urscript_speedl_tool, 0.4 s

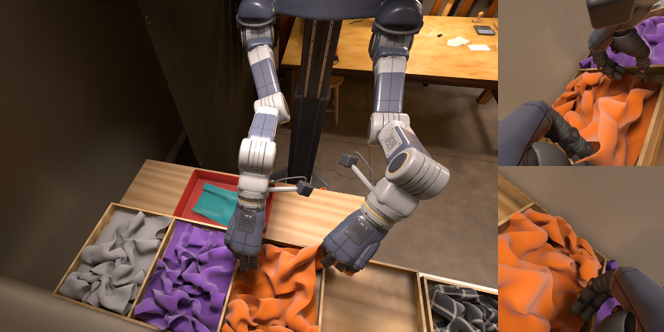R -29 585 188, -2 100 -6, -26 -6 -96, 27, tips 15 27 124, 24 68 125, 6 68 125, -10 41 66, -21 39 59. L 134 549 167, -8 99 -7, 79 11 61, 0, tips 15 -38 125, 25 -48 125, 7 -50 127, -10 -43 56, -22 -41 51. Base. Camera 1017, -6 80 60, 100 7 0

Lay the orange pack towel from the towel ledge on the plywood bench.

speedl(in_tool([0.005, -0.015, 0.074, 0.06, 0.01, -0.03]), a=5) # right
rq_move(183) # right
set_thumb([-0.004, -0.023, 0.005]) # right
set_index([0.000, 0.007, 0.003]) # right
set_middle([0.000, 0.009, 0.004]) # right
set_ring([0.000, -0.001, 0.005]) # right
set_little([-0.001, 0.000, 0.002]) # right
speedl(in_tool([0.000, 0.000, 0.000, 0.00, 0.00, 0.00]), a=5) # left
rq_move(255) # left
set_thumb([0.000, 0.000, 0.000]) # left
set_index([0.000, 0.000, 0.000]) # left
set_middle([0.000, 0.000, 0.000]) # left
set_ring([0.000, 0.000, 0.000]) # left
set_little([0.000, 0.000, 0.000]) # left
set_base([0.000, 0.000, 0.000])
